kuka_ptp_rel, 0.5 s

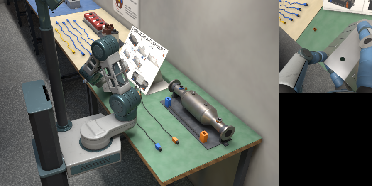R joints -10 -108 16 139 41 -13 -145, 232 473 93, 32 75 -58, -4 -60 -80, 0, tips 0 -8 156, 96 0 157, 0 7 156, -95 0 157. Torso joints 578. Base. Camera -193 -1111 1118, 32 75 -57, 92 -39 0

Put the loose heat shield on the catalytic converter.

PTP_REL {A1 -0.51, A2 0.64, A3 -10.27, A4 -1.56, A5 -1.07, A6 8.96, A7 -7.80}
SET_thumb({thumb_x 0.0, thumb_y 4.2, thumb_z -5.1})
SET_middle({middle_x 0.0, middle_y -5.3, middle_z -8.2})
SET_ring({ring_x -1.4, ring_y 0.0, ring_z -1.2})
